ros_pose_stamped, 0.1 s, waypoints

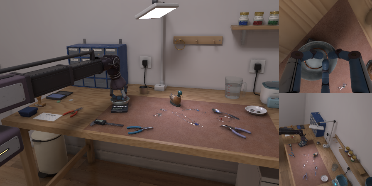R 252 826 42, 8 32 -94, 95 25 16, 14, tips 0 -15 133, 14 8 132, -13 7 133. Camera 717 -258 491, -30 89 -33, 95 31 -3
pose: {position: {x: 0.2520, y: 0.8255, z: 0.0421}, orientation: {x: -0.593, y: -0.788, z: -0.155, w: 0.067}}
gripper: {position: 0.0143}
thumb: {thumb_x: 0.0000, thumb_y: -0.0146, thumb_z: 0.1326}
index: {index_x: 0.0135, index_y: 0.0077, index_z: 0.1323}
middle: {middle_x: -0.0134, middle_y: 0.0075, middle_z: 0.1328}

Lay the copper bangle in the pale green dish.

pose: {position: {x: 0.2520, y: 0.8256, z: 0.0421}, orientation: {x: -0.592, y: -0.788, z: -0.157, w: 0.067}}
gripper: {position: 0.0141}
thumb: {thumb_x: 0.0000, thumb_y: -0.0153, thumb_z: 0.1325}
index: {index_x: 0.0131, index_y: 0.0077, index_z: 0.1328}
middle: {middle_x: -0.0132, middle_y: 0.0079, middle_z: 0.1326}
